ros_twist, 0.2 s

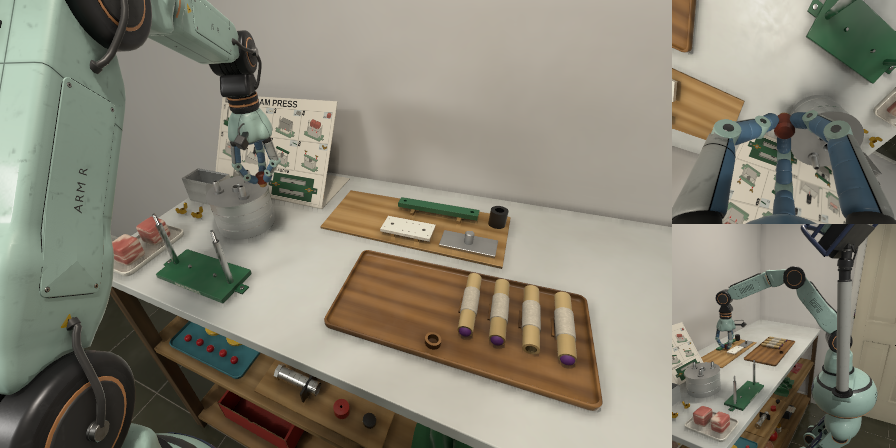R 519 185 198, 0 0 -100, 2 100 0, 17, tips 0 -15 146, 14 9 147, -15 9 146. Base. Camera -19 -316 553, 70 42 -58, 45 -89 -9

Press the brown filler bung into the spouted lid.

twist: {linear: {x: 0.073, y: 0.221, z: -0.014}, angular: {x: 0.01, y: 0.01, z: 0.40}}
gripper: {position: 0.013}
thumb: {thumb_x: 0.000, thumb_y: 0.000, thumb_z: 0.000}
index: {index_x: 0.000, index_y: 0.000, index_z: 0.000}
middle: {middle_x: 0.000, middle_y: 0.000, middle_z: 0.000}
cmd_vel: {linear: {x: 0.000, y: 0.000}, angular: {z: 0.00}}
